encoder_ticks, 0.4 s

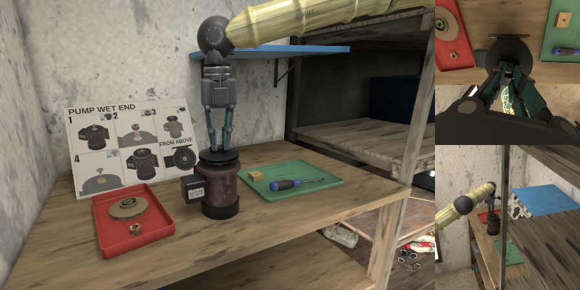R joints 124 15 55 77 128 77 76, 848 -1 203, 0 0 -100, -47 -88 0, 17. Torso joints 527. Camera 392 316 365, 79 -54 -30, -57 -82 -3
3456,2221,2678,2926,3504,2923,2910,17,527

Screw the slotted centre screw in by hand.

3411,2261,2761,2934,3428,2969,2391,17,527
